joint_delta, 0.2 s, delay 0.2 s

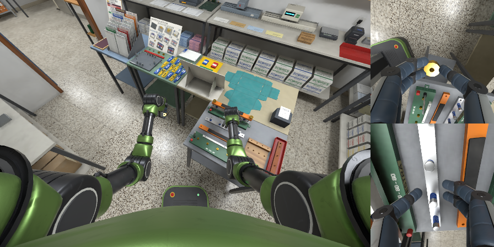R joints 6 16 69 -20 -50 -149, 619 -311 73, -1 0 -100, -87 50 0, 34, tips 0 -26 145, 12 25 147, -12 26 147. L joints -5 16 88 12 -65 162, 627 154 183, 0 0 -100, 93 -36 0, 18, tips 0 20 145, 12 -15 147, -12 -17 146. Torso joints 832. Base. Camera 102 0 961, 50 0 -87, 1 -100 0

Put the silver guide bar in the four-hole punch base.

R500506470494524510506t500496500i500503500m500503500 L500500500500500500485t500490497i500509497m500509497 B500500500
